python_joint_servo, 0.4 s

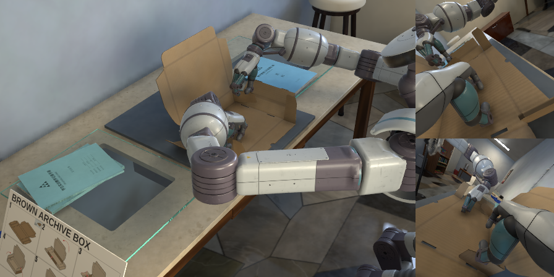R joints 101 40 -53 80 114 -74 -59, 822 -119 94, 1 33 -94, 0 94 33, 23, tips 26 28 133, 25 89 136, 9 55 93. L joints 128 46 -101 100 118 -50 -49, 723 76 16, 1 -3 -100, 1 100 -3, 24, tips 24 -27 133, 25 -88 135, 8 -54 93. Torso joints 280. Base. Camera -128 1264 1102, 51 -63 -59, -79 -61 -4
right.servo_j([1.756, 0.690, -0.921, 1.399, 1.991, -1.292, -1.030])
right.gripper.move(0.023)
right.move_thumb(0.026, 0.028, 0.133)
right.move_index(0.025, 0.089, 0.136)
right.move_middle(0.009, 0.055, 0.093)
left.servo_j([2.230, 0.798, -1.766, 1.739, 2.056, -0.876, -0.859])
left.gripper.move(0.024)
left.move_thumb(0.024, -0.027, 0.133)
left.move_index(0.025, -0.088, 0.135)
left.move_middle(0.008, -0.054, 0.093)
torso.move(0.280)
base.move(0.000, 0.000, 0.000)

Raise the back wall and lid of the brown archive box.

right.servo_j([1.742, 0.700, -0.956, 1.435, 1.968, -1.257, -1.020])
right.gripper.move(0.025)
right.move_thumb(0.024, 0.027, 0.134)
right.move_index(0.025, 0.089, 0.135)
right.move_middle(0.009, 0.055, 0.094)
left.servo_j([2.232, 0.815, -1.749, 1.751, 2.074, -0.885, -0.864])
left.gripper.move(0.023)
left.move_thumb(0.024, -0.028, 0.135)
left.move_index(0.025, -0.089, 0.136)
left.move_middle(0.009, -0.054, 0.093)
